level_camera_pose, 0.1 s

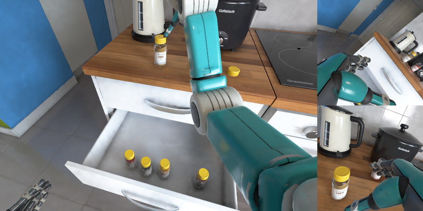R 41 151 456, -43 78 45, 54 -17 82, 63, tips 10 -8 81, 14 70 82, 3 70 83, -8 70 80, -19 69 68. L -202 310 71, 76 -13 63, 60 -21 -77, 63, tips 10 8 81, 14 -69 82, 3 -70 83, -8 -70 80, -19 -69 68. Head -30 45. Camera 687, 0 71 70, 100 0 0
R510538364457578545554483582063t500500500i500500500m500500500r500500500l500500500 L449578268576487563560479423063t500500500i500500500m500500500r500500500l500500500 E500500

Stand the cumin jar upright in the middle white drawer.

R507540375457578545555483582063
